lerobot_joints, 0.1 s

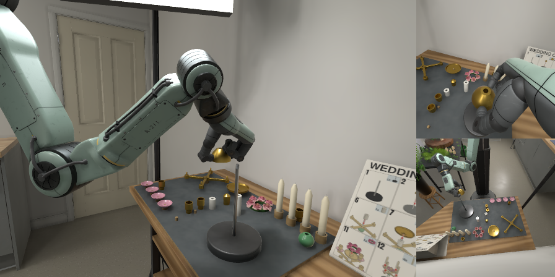R joints 42 19 112 41 -105 -8, 549 -202 1121, 4 42 -91, 100 -10 0, 30, tips 22 22 131, 22 88 131, 8 54 76, -13 51 67. Torso joints 783. Base. Camera 211 -643 1277, 55 82 -18, 83 -55 3
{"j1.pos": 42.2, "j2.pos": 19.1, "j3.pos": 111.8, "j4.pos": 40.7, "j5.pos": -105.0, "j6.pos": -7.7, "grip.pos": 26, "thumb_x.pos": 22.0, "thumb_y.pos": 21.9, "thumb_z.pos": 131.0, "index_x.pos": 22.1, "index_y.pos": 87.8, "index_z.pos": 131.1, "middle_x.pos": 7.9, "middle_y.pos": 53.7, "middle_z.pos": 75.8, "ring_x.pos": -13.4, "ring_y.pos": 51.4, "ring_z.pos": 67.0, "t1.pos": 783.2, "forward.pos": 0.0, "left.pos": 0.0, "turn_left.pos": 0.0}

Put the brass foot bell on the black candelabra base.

{"j1.pos": 42.5, "j2.pos": 24.6, "j3.pos": 103.1, "j4.pos": 40.2, "j5.pos": -102.7, "j6.pos": -10.1, "grip.pos": 13, "thumb_x.pos": 24.2, "thumb_y.pos": 38.3, "thumb_z.pos": 126.5, "index_x.pos": 24.6, "index_y.pos": 72.3, "index_z.pos": 125.6, "middle_x.pos": 7.8, "middle_y.pos": 53.2, "middle_z.pos": 76.4, "ring_x.pos": -13.4, "ring_y.pos": 51.5, "ring_z.pos": 66.9, "t1.pos": 783.2, "forward.pos": 0.0, "left.pos": 0.0, "turn_left.pos": 0.0}
